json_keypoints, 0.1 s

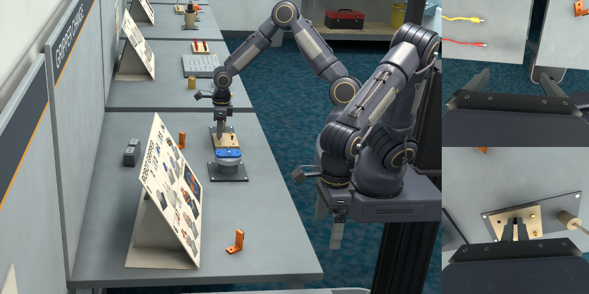R 468 -379 46, 0 0 -100, -14 -99 0, 8. L 321 501 207, 0 0 -100, 0 -100 0, 110. Base. Camera 714 1537 921, -12 -89 -43, -99 11 5
{"right": {"points": [468.3, -378.6, 165.6, 470.2, -364.5, 45.6, 466.2, -392.6, 45.6]}, "left": {"points": [321.6, 501.3, 327.0, 321.3, 436.4, 206.9, 321.3, 566.4, 207.0]}, "base": [0.0, 0.0, 0.000]}

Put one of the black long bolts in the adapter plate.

{"right": {"points": [470.3, -365.9, 191.9, 471.4, -356.0, 71.9, 468.8, -375.8, 72.0]}, "left": {"points": [321.5, 501.6, 327.0, 321.1, 436.6, 207.0, 321.1, 566.6, 207.1]}, "base": [-0.1, 0.0, 0.000]}
